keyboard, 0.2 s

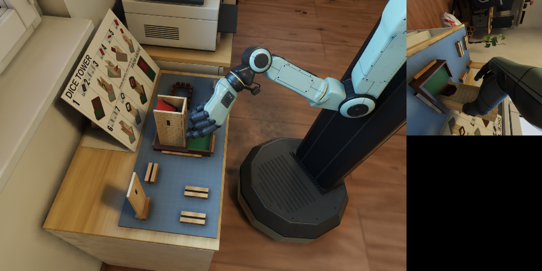R -14 665 491, -75 65 10, -14 -1 -99, 51, tips 20 8 149, 20 104 150, 8 52 89, -13 48 79. Base. Camera 1527, 2 83 55, 100 -3 0

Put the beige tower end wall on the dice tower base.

> d5 r6 s11 k3 e6 l5 z3
